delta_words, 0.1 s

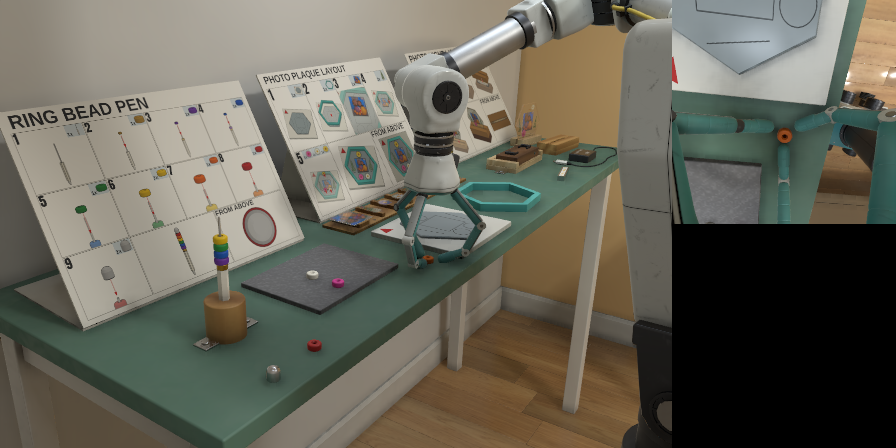R 147 432 966, 0 100 0, 48 0 -87, 29, tips 0 -20 166, 19 11 167, -18 10 167. Camera 410, 0 34 94, 100 0 0

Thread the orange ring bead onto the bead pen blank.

R right 1 down 3 near 1 tipaway 0 close 8t500504501i496498500m504498500
